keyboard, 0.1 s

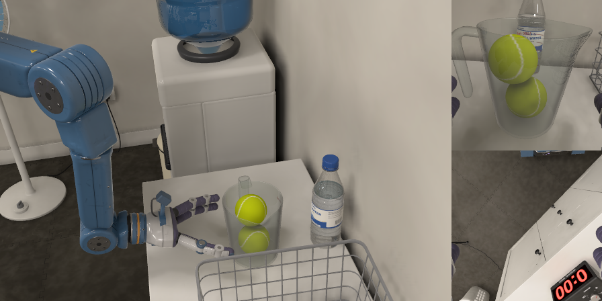R -417 372 254, 0 100 0, 58 0 82, 126, tips 0 -75 146, 12 74 147, -12 74 147. L -56 723 769, 96 20 20, 21 0 -98, 126, tips 0 75 145, 12 -74 147, -12 -74 147. Camera 814, -3 57 82, 100 6 0

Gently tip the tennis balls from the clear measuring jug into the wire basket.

L> d13 f4 w3
